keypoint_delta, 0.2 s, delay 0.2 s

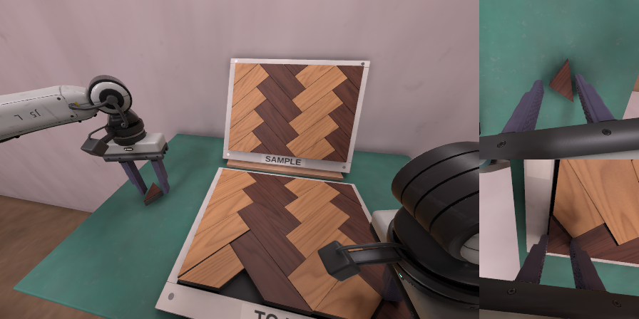R 239 326 50, 34 94 -7, 19 0 98, 36. L -244 343 315, 0 100 0, -100 0 -8, 53. Base. Camera 374, 0 60 80, 100 0 0

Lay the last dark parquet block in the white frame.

R500499500497500485503500515 L500499500553500504447500495 B500500500
